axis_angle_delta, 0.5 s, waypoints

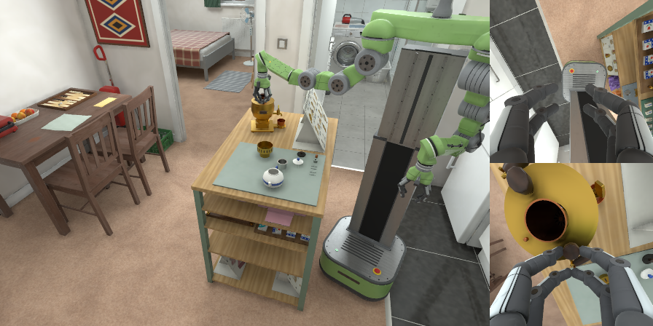R 74 -793 1083, 0 0 -100, -9 100 0, 20, tips 19 -17 146, 18 18 146, -18 6 142, -18 -6 142. L 238 133 936, 0 0 -100, 0 -100 0, 40, tips 18 28 146, 18 -28 146, -18 -28 146, -18 28 146. Base. Camera 1414 153 1794, -63 -51 -58, -62 78 -2

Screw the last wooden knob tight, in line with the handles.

right position: 0.0 -0.2 0.0; rotation: 0.00 0.04 -1.00 6.4; gripper: 2.3; thumb: 0.0 -0.2 0.0; index: 0.0 0.2 0.0; middle: 0.0 0.1 0.0; ring: 0.0 -0.1 0.0
left position: 0.0 0.0 0.0; rotation: 0.59 -0.80 0.10 0.1; gripper: 4.0; thumb: 0.0 0.0 0.0; index: 0.0 0.0 0.0; middle: 0.0 0.0 0.0; ring: 0.0 0.0 0.0
base: 0.0 0.0 0.0
